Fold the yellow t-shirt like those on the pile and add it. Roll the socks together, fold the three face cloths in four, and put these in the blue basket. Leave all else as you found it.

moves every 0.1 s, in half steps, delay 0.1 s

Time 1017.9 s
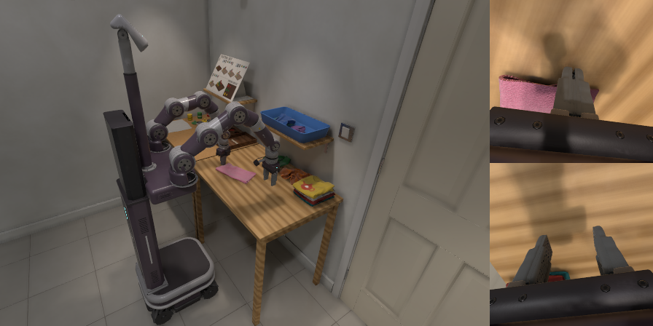C531 R539714558500600500446500584056e492608539 L470738649496600504562500578001e441621629

L505502512
L505500512
L503500510
L503502510
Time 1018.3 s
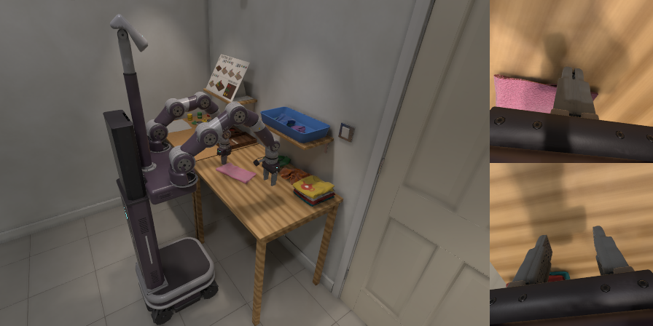C531 R539714558500600500446500584056e493608539 L471738651496600504562500578001e442622630

L503502512
L503500512
L503502508
hold
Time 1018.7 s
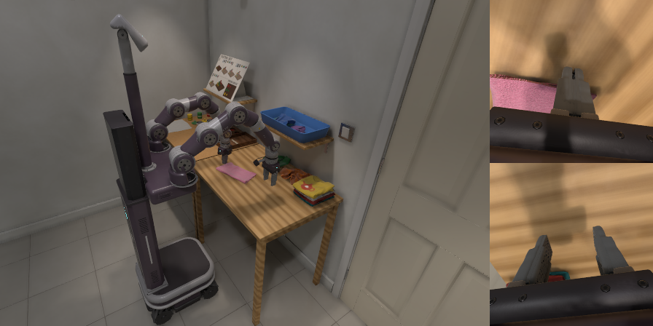C531 R539714558500600500446500584056e493608539 L472738654496600504562500578001e442623631

hold
hold
R490502517500498498500 L498490502
R479508536500494498500 L496476502500500500506
R467512556500490500500 L492462505498496498500
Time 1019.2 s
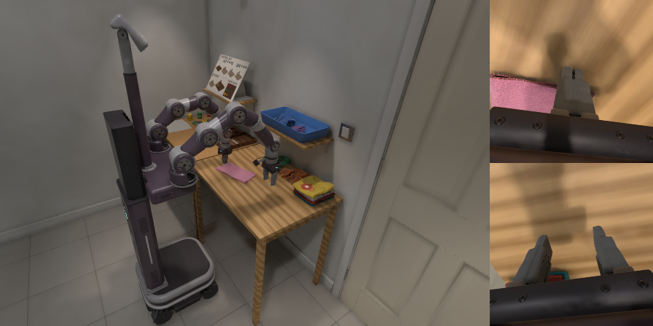C531 R538714559500600500446500584056e492608540 L472738654496600504562500578001e442623631

R457514569500486500500 L489452507498488498504
R457514569500488500500 L485454512500476498500
R462512562500490500500 L479460514500466498503
R467512554502490500500 L476464517498464498500
